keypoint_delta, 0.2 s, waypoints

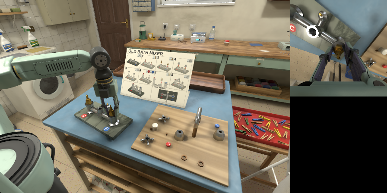R -168 407 502, 0 100 0, 100 0 0, 36. Base. Camera 508, -2 56 83, 100 4 0

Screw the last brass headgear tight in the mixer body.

R500500500505500474493500526 B500500500
